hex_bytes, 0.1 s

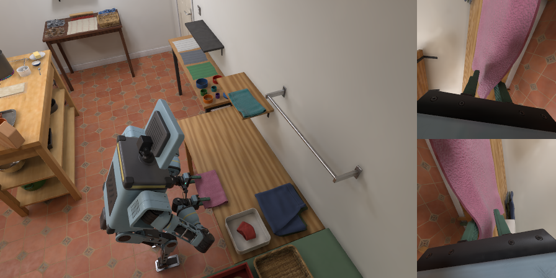R -76 1571 905, 88 34 32, 32 -94 11, 33. L -139 1571 1079, 88 34 32, -33 94 -11, 32. Base. Camera 2349, -3 73 68, 100 4 0

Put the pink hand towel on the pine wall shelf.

7FF7FB7F6800800800CB980080C7F4800800800CCC800800800
